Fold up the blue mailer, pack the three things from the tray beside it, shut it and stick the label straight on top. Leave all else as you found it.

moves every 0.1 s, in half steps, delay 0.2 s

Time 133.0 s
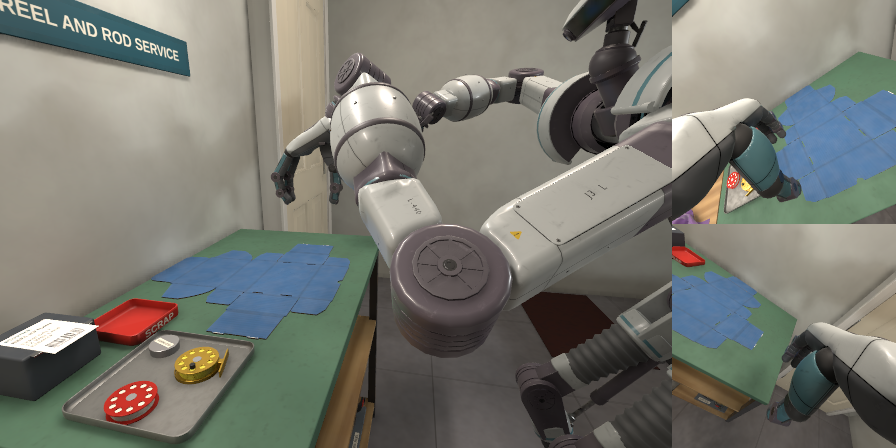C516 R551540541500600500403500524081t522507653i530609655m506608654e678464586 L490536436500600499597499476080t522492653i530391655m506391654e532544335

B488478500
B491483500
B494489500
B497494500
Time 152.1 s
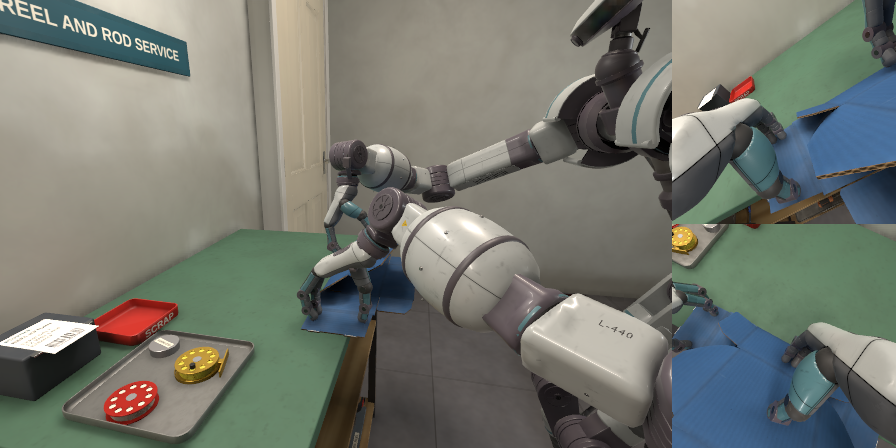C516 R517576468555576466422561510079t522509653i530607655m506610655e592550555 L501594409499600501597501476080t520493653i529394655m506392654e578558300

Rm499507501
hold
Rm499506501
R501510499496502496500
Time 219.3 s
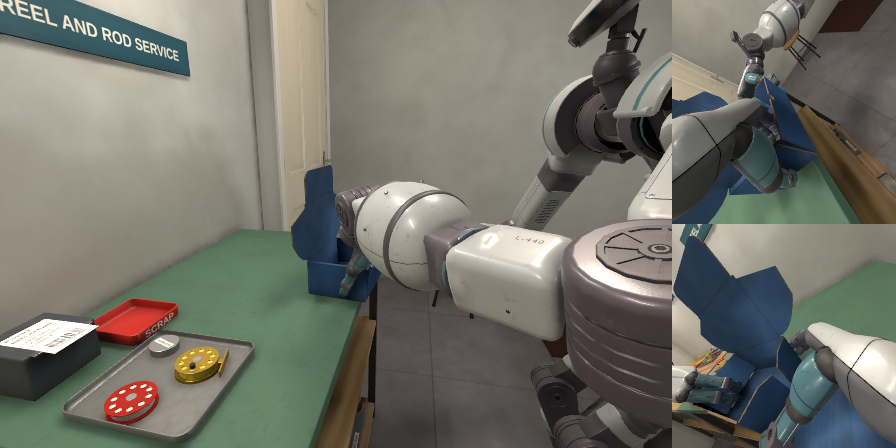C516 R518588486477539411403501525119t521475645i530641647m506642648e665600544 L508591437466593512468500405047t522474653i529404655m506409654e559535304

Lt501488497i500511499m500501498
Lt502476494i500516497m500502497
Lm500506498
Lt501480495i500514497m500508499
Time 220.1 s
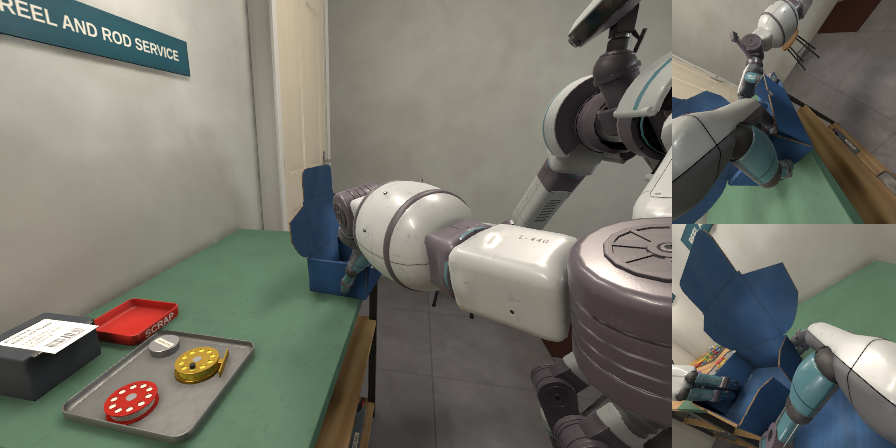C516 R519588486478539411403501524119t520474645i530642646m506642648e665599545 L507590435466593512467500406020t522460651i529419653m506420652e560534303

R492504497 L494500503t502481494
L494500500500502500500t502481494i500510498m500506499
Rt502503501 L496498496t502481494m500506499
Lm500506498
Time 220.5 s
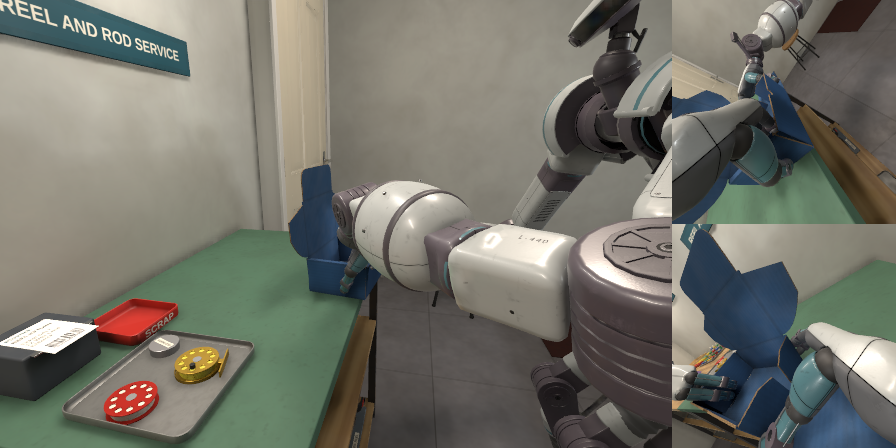C516 R518588486478539410403501524119t521472644i530642646m506642648e665599545 L506590435466593512467500406015t522458651i529423653m506423652e560534304

R499500496500502500500t501504501 L500498500t501482494i500509497m501507498
Lt501482494i500509497m501507498
R499500499t501504501
Rt502503501 Lm500506498
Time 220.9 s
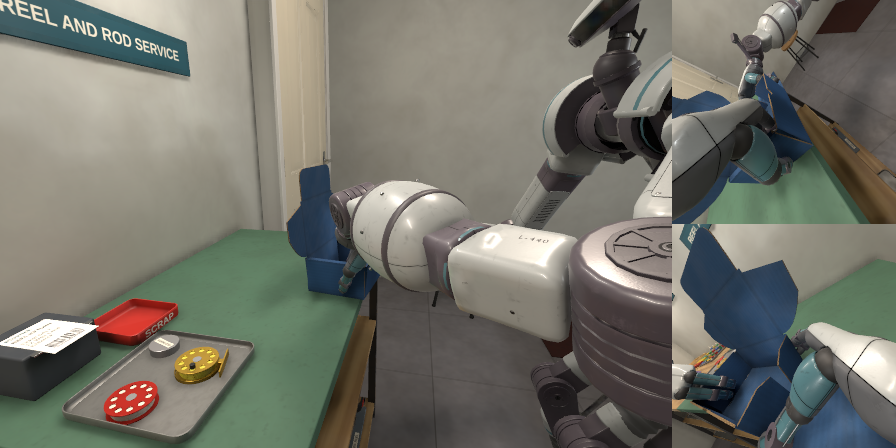C516 R518588486478539410403501524119t522474644i530642646m506642648e664599545 L506590434466593512466500406008t522454651i529426652m506425652e560534303

Rt503503502 Lt502483494i500506499m500506498
Ri500499501
Rt502501501i500501500m500502499 L503498503t502484495m500506498
Rt503500500i500502498m500503498 Lt501486496i500505499
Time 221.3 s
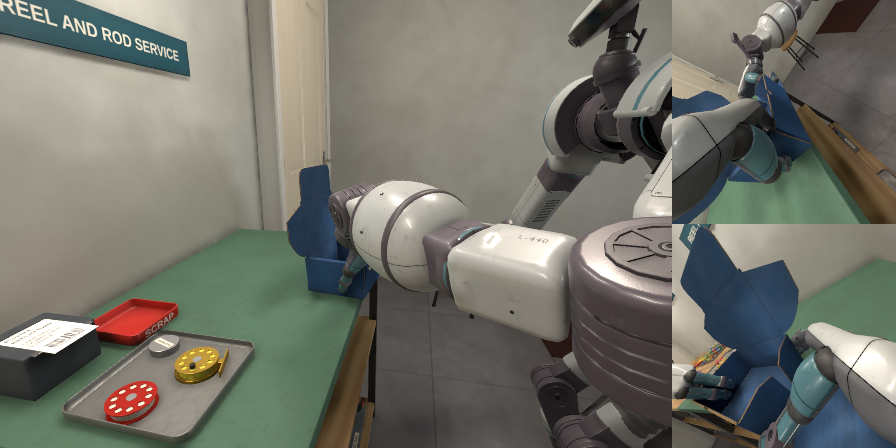C516 R518588486478539410403501524119t522474645i530642646m506642648e664599545 L506590434466593512466500406005t522453651i530428652m506427652e560534303

R500500497t501502501i500501499m500501499 Lt501487496i500504499
R501500499t504498499i500504497m500503497 Lt501488496i500503499
R503500500t499499500i500501500m500500499 Li500502499
Rt500496497i500504497m500504497 Lt501489496
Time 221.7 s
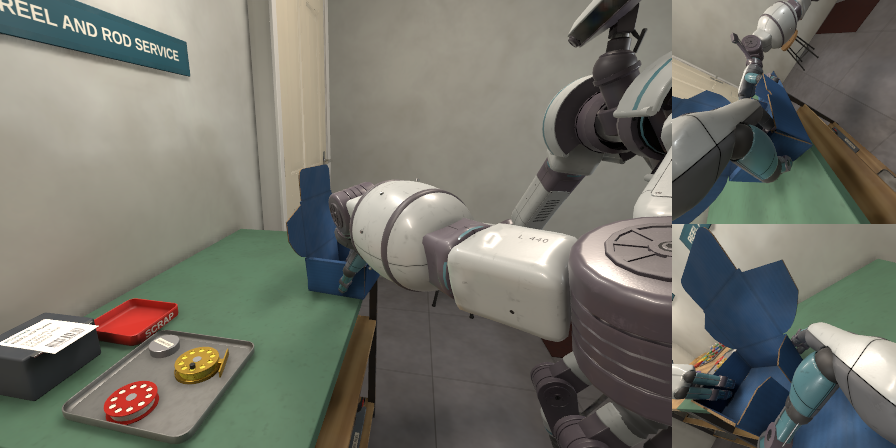C516 R518589486478539410403501524119t522473644i530643645m506644646e665599545 L506590434467593512466500406005t522453652i530428653m506427653e560534303

R503498503t502492494i500505495m500506495 Lt501488496i500503499m500507497
R516492531501500499500t501492493
R536484568504500499500t498499498i500498501m500499501 Lt501489497
R553468569513496499500t497510506i500501500m500493506
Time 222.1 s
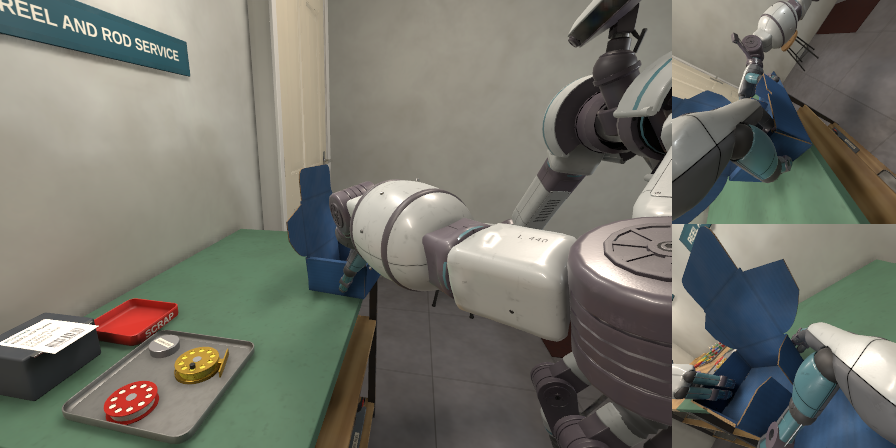C516 R519588487478539411403501524119t524466640i530648641m506649642e666598547 L506590434467593512466500406005t522452651i530427653m506427653e560534303

R562456541523492498500t498512507i500502499m500489508
R561448517530488496500t500509506m500489508
R557450504533484493500t500505503m500489508
R534454492531480498500m500489506 L504500499500498500500
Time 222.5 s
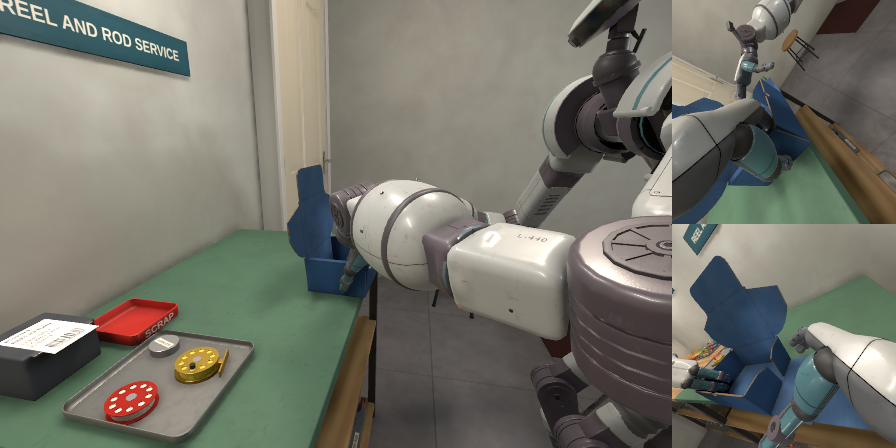C516 R530581499481550416402499521119t521473644i530650640m506642647e675588561 L506590435467593512466500406005t522452652i530427653m505428653e560534303

R507460482530476502500t500503502m500488504 L511500500500494500500
R489464474527472505500t500505503m500488501 L516500499500490500500t500491497i500505499m501508497
R481466471525470506500t500507504m500489500 L516500499501490501500
R481466469525470506500t500507504m500489500 L516500499501492501500
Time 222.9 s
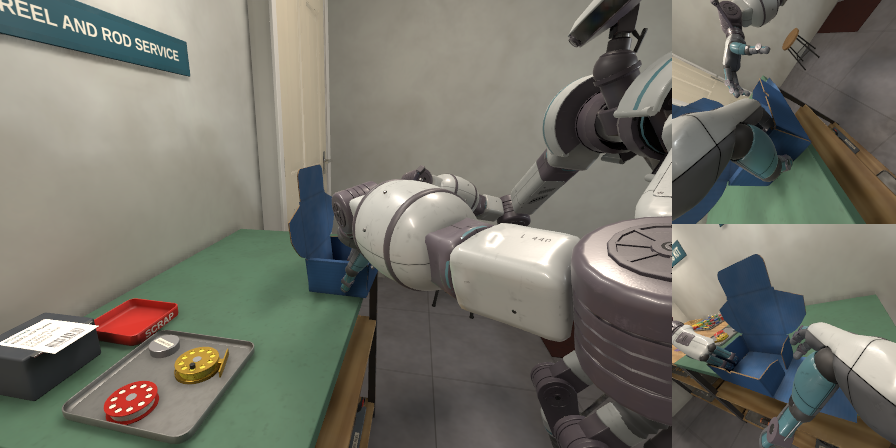C516 R536573497493569428400496506119t521478647i530651639m506628655e666578570 L508590434466594511469500405005t522452652i530427653m505428653e561534302

R482464470525472506500t500507503m500489500 L516500496500492500500
R482466470523472506500t500509503m500489500 L514498497500492500500t499490497
R482468470523472506500t500510502m500489500 L514498497500492500500m500508496
R479472467524472507500t500509501m500495500 L510500499500494500500
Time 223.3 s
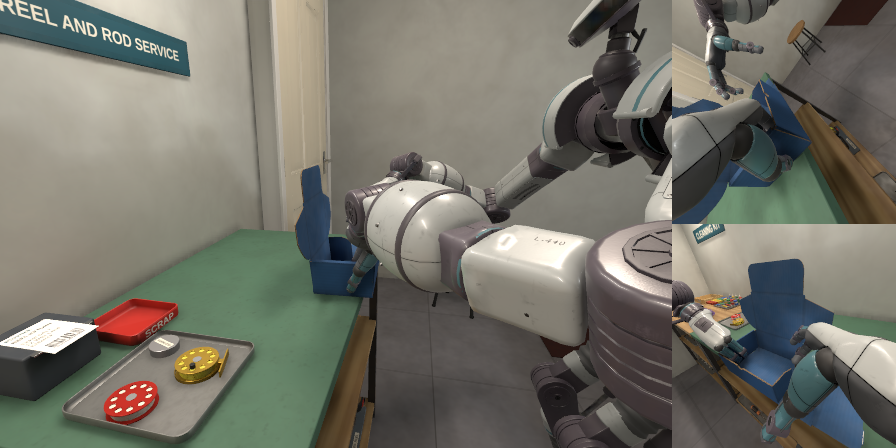C516 R533566491504581442402493483119t521486652i530651639m506614654e648572572 L511590434465593509475500403004t522452652i530427653m506428653e562534300

R478476463524472510500m500496500 L504500499
R475484454522472515500t500501500
R473494449520474517500t499500500
R470500446518474519500t500503500
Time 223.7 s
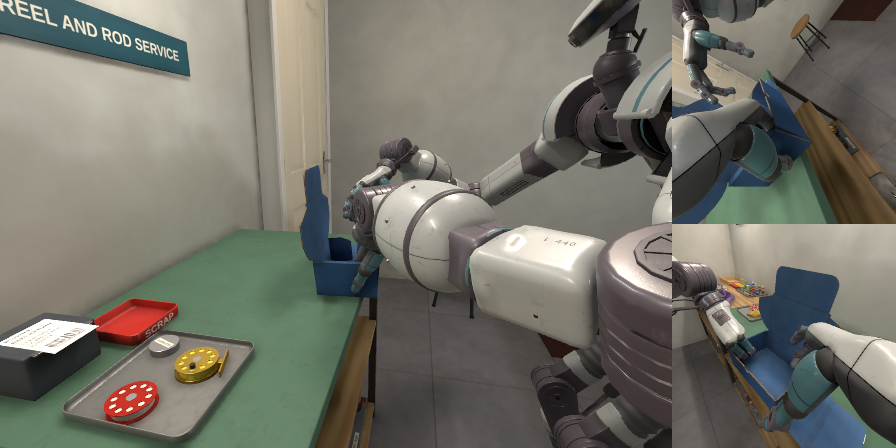C516 R529561485509591459408491461112t521496653i530651639m506606654e631568570 L513590433465593507479500402005t522453652i530427653m505428653e563534300

R470500446518474519500t500508500
R468500444518474522500t500510500
R468500444518474522500t500511500
R470502446517472520500t500501500i500497502m500499500
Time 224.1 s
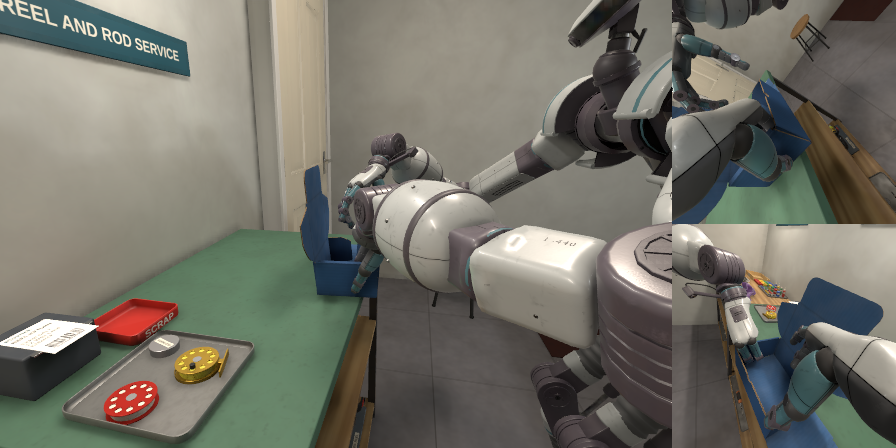C516 R522561474503596474420486442107t522501653i530651639m506605654e618567563 L513590433465593507479500402005t522453652i530427653m505428653e563534300

R470504446517472520500t500506500i500492505m500498500
R466514444515472519500t500503500i500497502m499500500
R461520443511470517500i500496503m500501500
R459526443507466516500i500496504m500501500
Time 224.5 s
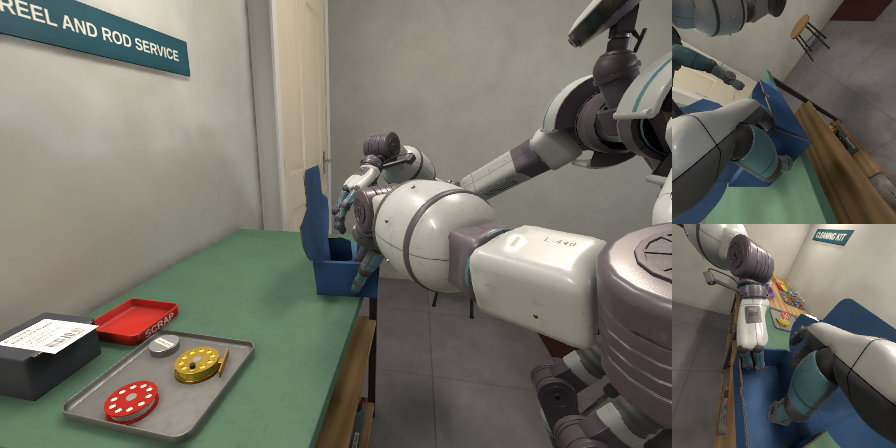C516 R515562462492599486437484424097t521508653i530646642m506604654e606566556 L513590434465593507479500402005t522453652i530427653m505428653e563534300

R458526446505466514500t500501500i500491507
R472520466504478510500i500489508
R489508486i500488507
Ri500488506 L501498501
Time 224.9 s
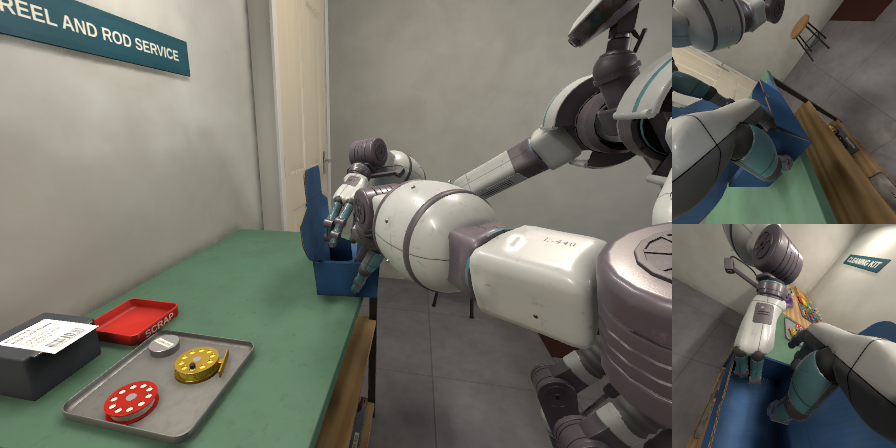C516 R506568450485598489459483410092t522511653i530640647m506605654e597566547 L513590433465593507479500402005t522453652i530427653m505428653e563534300

Ri500489504
Ri500489502
Ri500490501
Ri500490500
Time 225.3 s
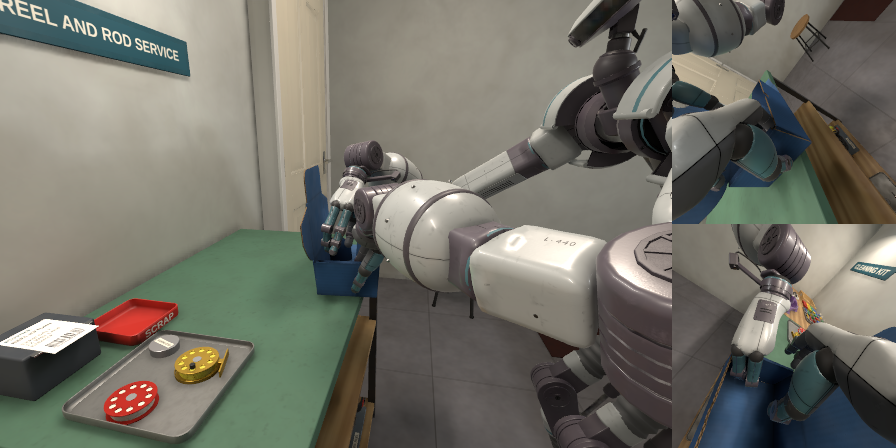C516 R505568450484598489460483410084t522511653i530626655m506605654e598566547 L513590434465593507479500402004t522453652i530427654m505429653e563534300

Rt500498500i500491500
Ri500490500
Ri500491500
Rt500506500i500501500m500498500
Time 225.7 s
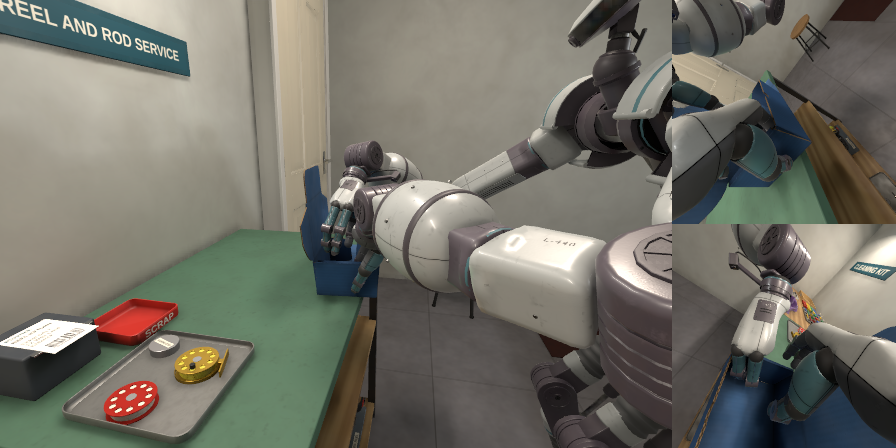C516 R505568450484598489460483410078t522510653i530613655m506605654e598566547 L513590434465593507479500402004t522453652i530427654m505429653e563534300

Rt500513499i500499500m500496499
R499508499500494500500t500501500m500501500
R494522494500484500500m500502500
R492532494500482500500i500497499
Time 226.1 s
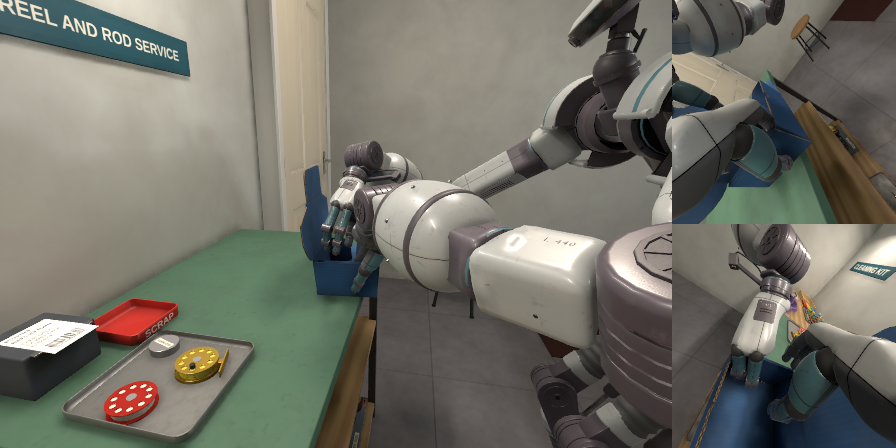C516 R505568450484598489461483410068t522517653i530609655m506602654e597566547 L513590434465593507479500402004t522453652i530427654m505429653e563534300

R494534500i500502499
R500532506i500498500
R504530510 L500502500t498490497
R504538510i500494501
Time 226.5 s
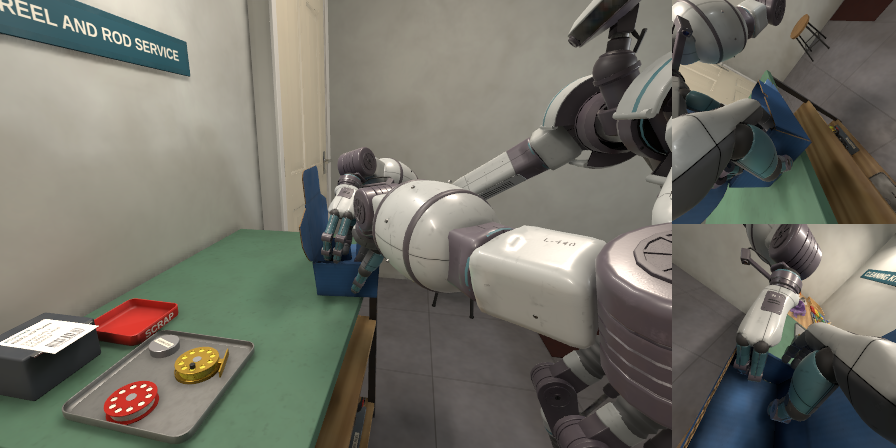C516 R504574449485598487469482407075t521512653i530609654m506604654e598568546 L513590434465593507479500402005t522453652i530427654m505429653e563534300

R501546513i500492501 L499500501
R500548511i501489501 L497502500
Ri501486501
Ri501482502
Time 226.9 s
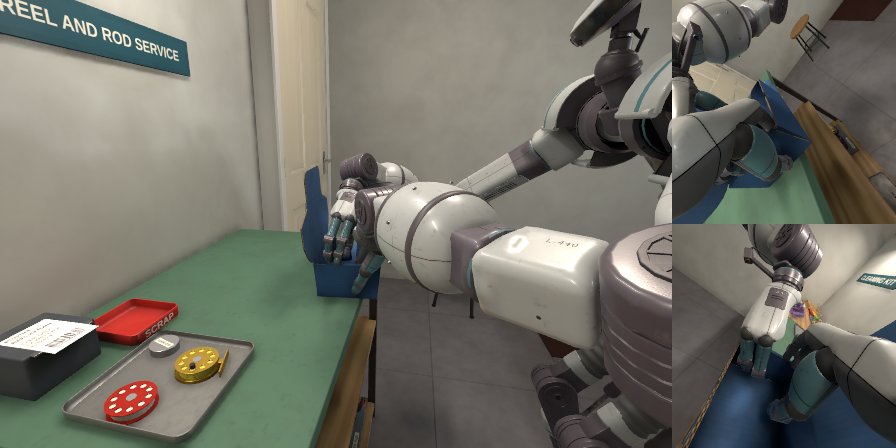C516 R505576451483597483470478407079t521511653i529615653m506605654e602570547 L513591434465593507479500402005t522453653i530427654m505429653e563535300

Ri502480502
Ri502478502
Ri502476501 Lt499489496m501509496
Ri501474501
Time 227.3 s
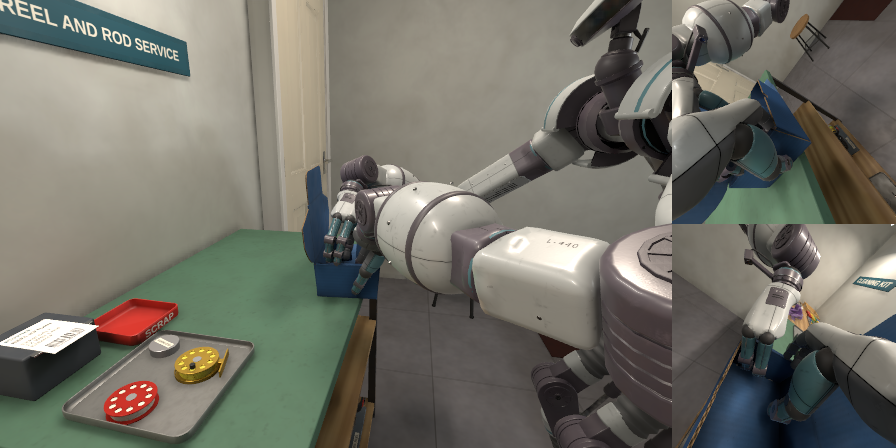C516 R505576451482596481470476408079t521511653i529615653m506605654e602571547 L513591434465593507479500402005t522453653i530427654m505429653e563535300

Ri501473501
R499530504i501472501
R499508504i501471500
R498488507i501470499
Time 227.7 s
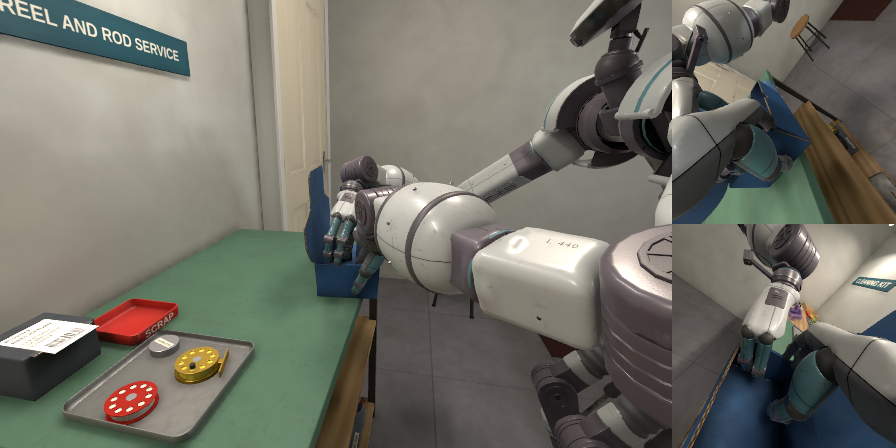C516 R504576450482596480470476408077t521511653i530613654m506605654e602571547 L513591433465593507479500402005t522453652i530427654m506429653e563535300

R501472510513502496500i500472498
R510464521511506497500t500502500i499499500m500497500
R521464533511514500500t500506500i499521501m500495500
R530468546513522499500t500504500i499524501 L500500500500502500500
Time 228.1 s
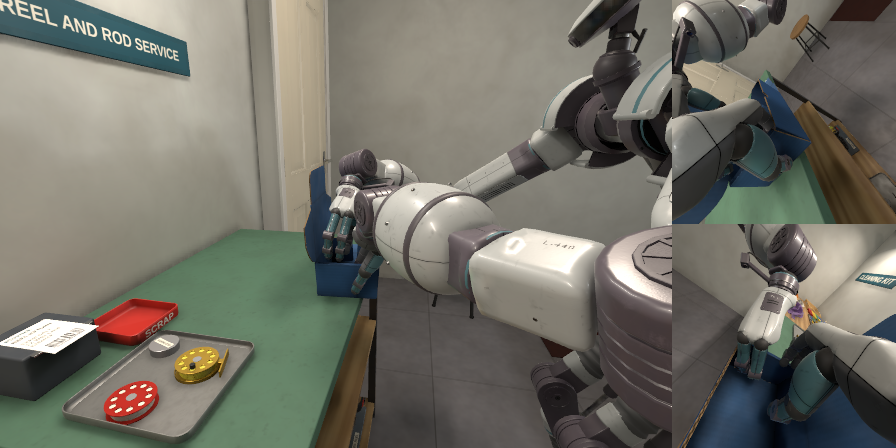C516 R505572452484598485468481407063t521511653i531585654m506605654e599567549 L513591434465593508478500402005t522453652i530427654m506429653e563535300

R536474557511526497500t500504500m500495500 L501500501500506500500
R541480563511524500500t500505500m500495500 L500500500500508500500
R547490566511518503500t500502500i500500499m501500500 L500500500500510500500
R553496569511510506500t500507500i500495500m500499500 L499500499500512500500
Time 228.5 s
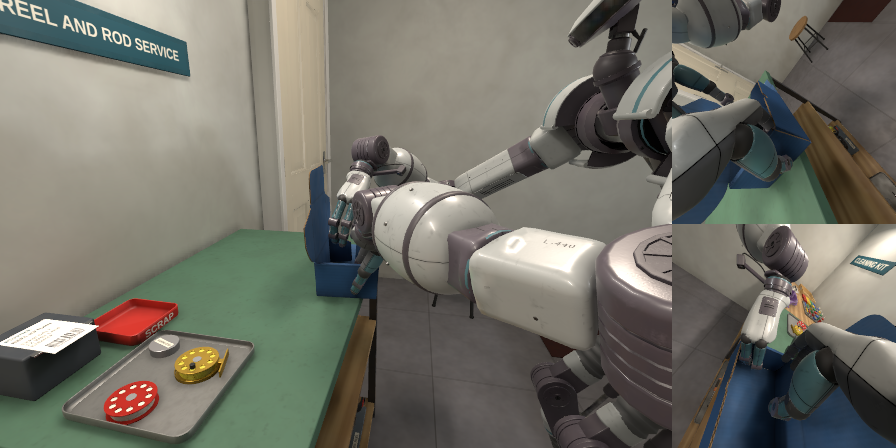C516 R511565463483599496453489413068t522516653i530610655m506599654e606563559 L513591434465593509476500403004t522453652i530427654m506429653e563534300

R557502570511502509500t500501500i500499500m500498500 L499500499500512500500
R560504570513498510500t500501500i500497500 L500500500500508500500t499491497m501507497
R560504570513496510500i500495500m500498500 Lt499492498i500504499m501506498
R560504570513496510500i500491500 Lt499496499i500502500m500503499
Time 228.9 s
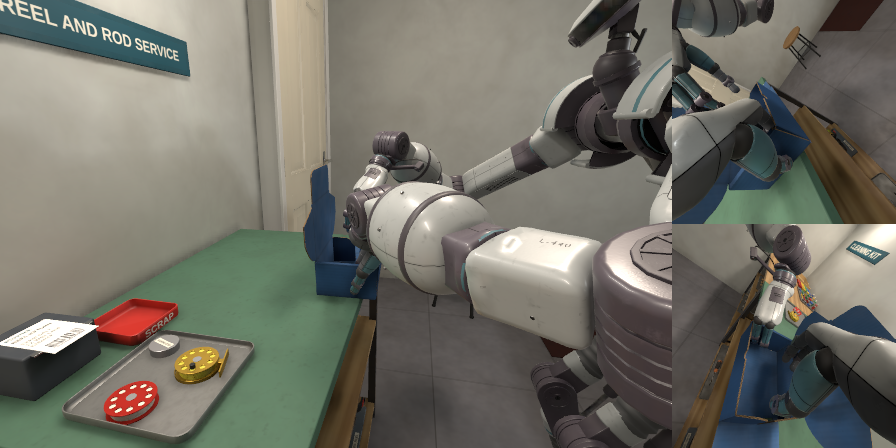C516 R523565479477597506448493415061t522521653i530608655m506597654e621560571 L513591433466593512468500405004t522453652i530427654m506430653e562534300

R558506572513496510500i500490500 Lt500499500i500500499m499500500
R558508572513498510500t500506499i500498500m500498500 Lt500500499i500499500
R558506572511498512500t499500500i501500500m500500501 Lm500499500
R558512566511496512500t500499500i500498500m500501500 Li500501500m500501499
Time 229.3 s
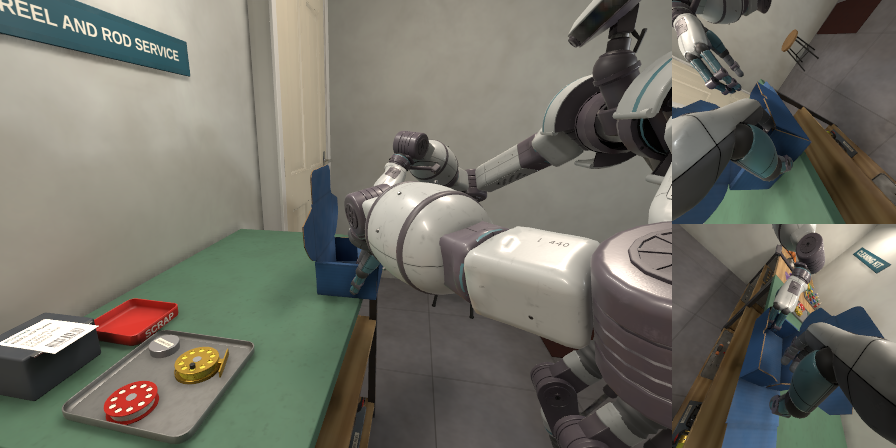C516 R535565494469594514451497413057t522520653i530598655m506596654e642553584 L513591434466593512467500406006t522454653i530426654m505429654e562534300

R554526559514496512500t500497500m500501500 Lt500499500i500501500m500500499
R544548549513496513500 L497500506496498496500t499503500i500497500m500497499
R536570537514496514500 L490496513486494486500t499510501i500491500m500491500e465492536
R533582532512496516500 L486492520478492480500t499507500i500494500m501495500e450488554
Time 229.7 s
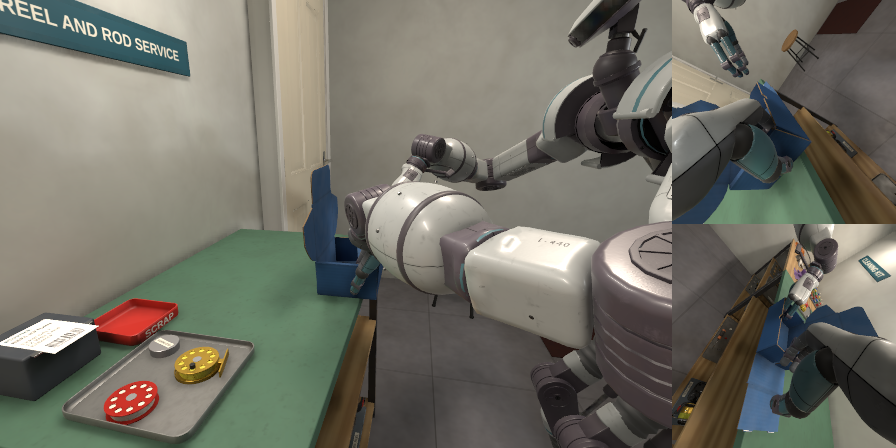C516 R547569508459589522453500412056t521520653i530597655m506596654e665543592 L513591434467594511467500405008t522455652i530426654m505428653e562534301

R535586530514496517500 L484492524476490478500t500508500i500493500m500494501e447490563
R536586529514496517500 L485494525476490478500t500503500
R535584527514496517500 L485492522478490477500t500506500i500494500m500494501
R535584527514494517500 L488498517482492481500t500509501i500492501m500492501
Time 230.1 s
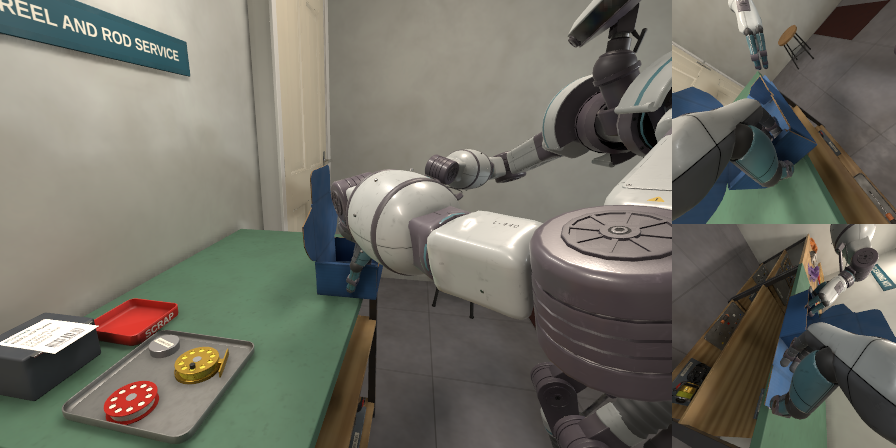C516 R554587516448580529455504411056t521520653i530596655m506596654e681537594 L510590437481598495473490404024t521464653i530418654m506421653e551532314

R535586527512494516500 L494512508t500512501i500490501m500489501
R527566522510496513500 L500524503m500491500
R515532510 L501526499t500505500
L500526497i500500499
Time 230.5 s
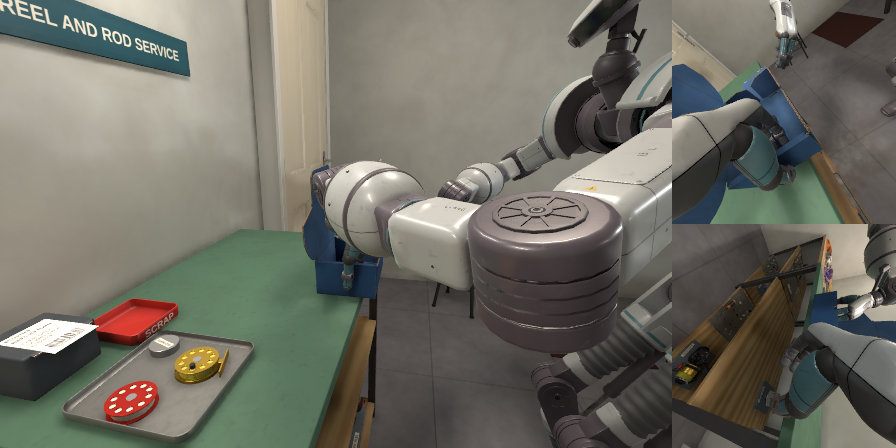C516 R560604522438570534458506409056t521520653i530596655m506596654e692536593 L509591439492598485476483405044t521474654i530408655m506411655e546533321

L500532497i500501500
L499534496497500500500i500500501
L497532494i500498502
L497532491i500496502
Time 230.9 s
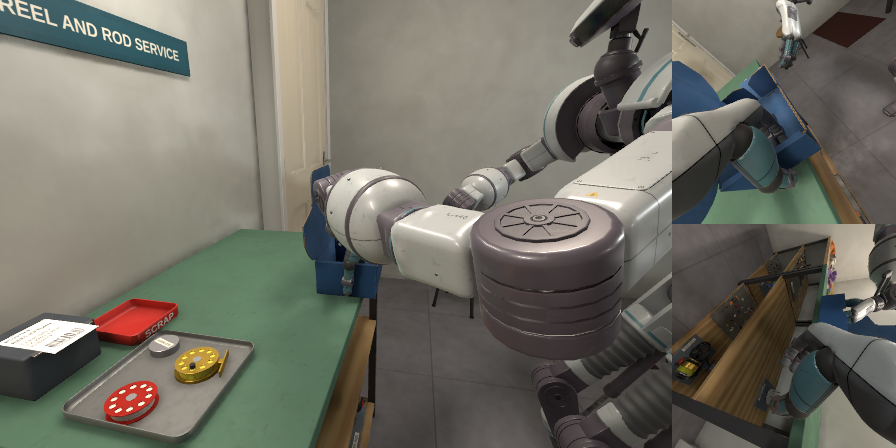C516 R562606523436569535458507409056t521520653i530596655m506596654e693536593 L509593440492599487476485404048t521477653i529410653m506407654e547534321

Li500494502
Li501493502
Li501493502
R494500500 Li501492503
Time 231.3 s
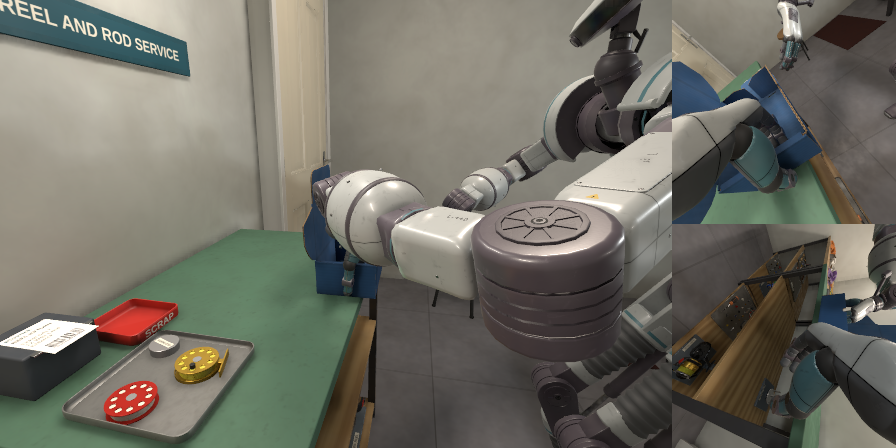C516 R562606523436569535458507409056t521520653i530596655m506596654e693536593 L509593441493599488476486404047t521477653i529411653m506407654e547535321

R492500500 Li501491503
hold
R494502500 Li501490502
R496502501 Li501489502
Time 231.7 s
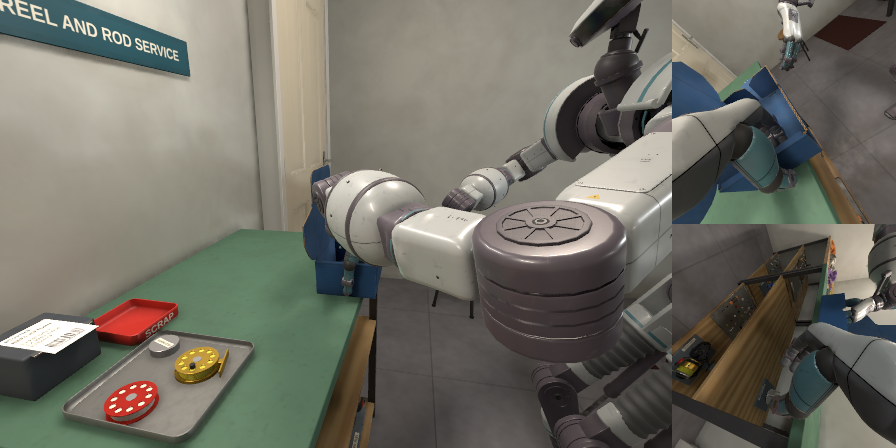C516 R561606523436569535458507409056t521520653i530596655m506596654e692536593 L509593440493599488476486404047t521477653i530411654m506407654e547535320

hold
R494502503 Li501488502
R481508512503498506500
R466514525504498513500 Li501487501
R460514522504500521500 Li501487501
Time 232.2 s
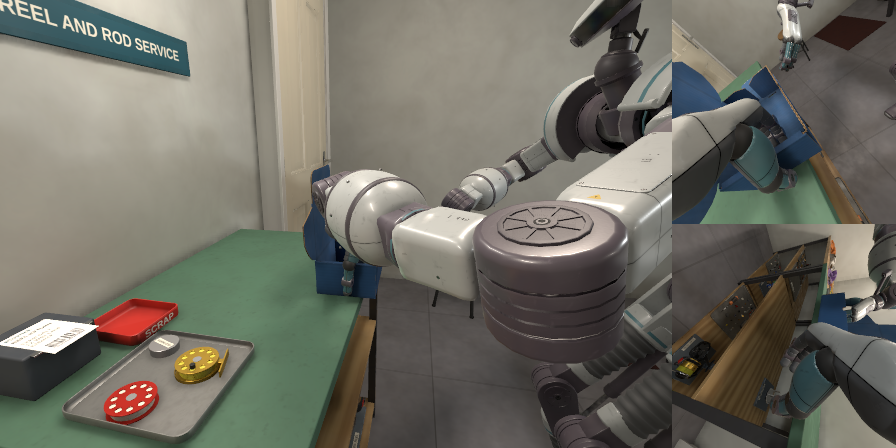C516 R560606524435567535459507409056t521520653i530596655m506596654e692537593 L509593440493599488476486404048t521477653i530410655m506407654e547535320

R462512512505504526500 Lt500498500i500496501m500501500
R463510505507508527500 Lt500494500i500502501m500504500
R465506506507508527500 Li500503501
R474476511504504518500 Lt500495500i500503501m500504501
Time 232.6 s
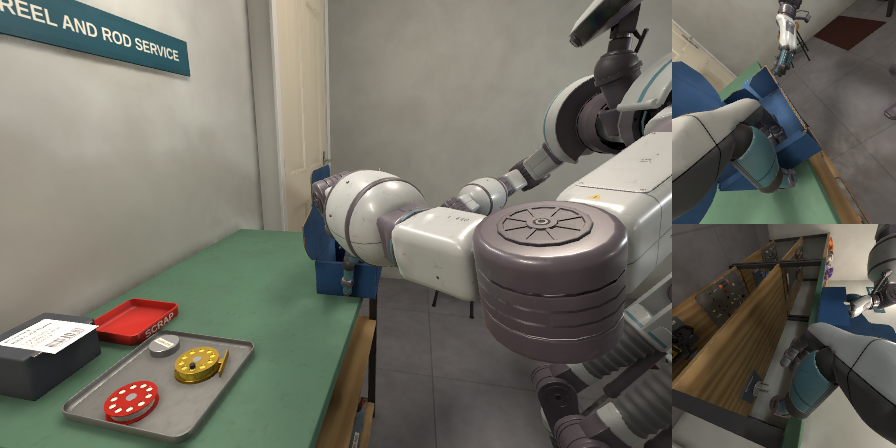C516 R551608527425554539455502410056t521520653i530596655m506596654e697551586 L509593440493599488476487404045t521475653i530411654m506408654e547535320

R484442518501498507500 Lt500498499i500499500m500499500
R487420515497494497500 Lt501491498i500503499m500501499
R489418508495492489500 Lt501485497i500507499m500503499
R487416498493492484500e455388552 Lt501484497i500509499m500504499
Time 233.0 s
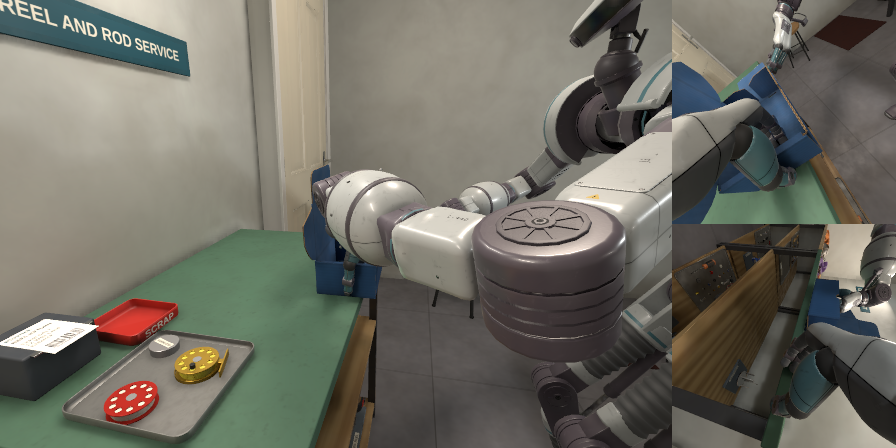C516 R548597530421548539456500410056t522520653i530596655m506596654e697547588 L509593441493599488476486404041t521473653i529412653m506411654e547535321

R485416490490492481500e460412536 Lt501484497
R480422483490490479500e457446522 Li500509499m500502499
R479428476490488479500m499500500e457480511 Lm500502500
R475434466490488479500e452524499
